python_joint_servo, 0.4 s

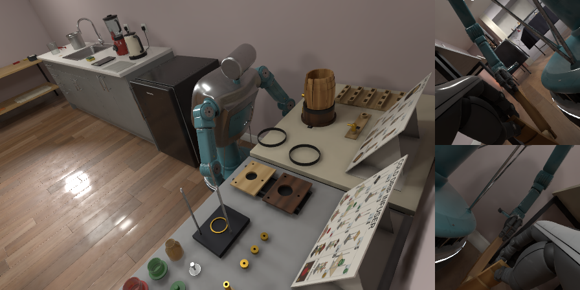R joints 49 30 -107 53 12 50 7, 303 -97 285, 2 55 -83, -4 83 55, 2, tips 15 37 124, 24 54 125, 6 55 125. L joints 48 31 -109 53 19 51 3, 300 105 286, 5 -56 -83, -1 83 -56, 2, tips 16 -37 124, 24 -54 125, 6 -55 125. Torso joints 23. Base. Camera 1160 -919 1575, -65 47 -60, 69 69 -21
right.servo_j([0.853, 0.516, -1.874, 0.917, 0.209, 0.871, 0.124])
right.gripper.move(0.002)
right.move_thumb(0.015, 0.037, 0.124)
right.move_index(0.024, 0.054, 0.125)
right.move_middle(0.006, 0.055, 0.125)
left.servo_j([0.838, 0.534, -1.903, 0.923, 0.328, 0.891, 0.053])
left.gripper.move(0.002)
left.move_thumb(0.016, -0.037, 0.124)
left.move_index(0.024, -0.054, 0.125)
left.move_middle(0.006, -0.055, 0.125)
torso.move(0.023)
base.move(0.000, 0.000, 0.000)

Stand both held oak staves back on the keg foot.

right.servo_j([0.869, 0.582, -1.870, 1.040, 0.205, 0.817, 0.108])
right.gripper.move(0.000)
right.move_thumb(0.024, 0.085, 0.091)
right.move_index(0.015, 0.022, 0.105)
right.move_middle(0.003, 0.030, 0.109)
left.servo_j([0.879, 0.586, -1.945, 1.050, 0.378, 0.834, 0.011])
left.gripper.move(0.000)
left.move_thumb(0.023, -0.085, 0.092)
left.move_index(0.016, -0.024, 0.105)
left.move_middle(0.004, -0.027, 0.105)
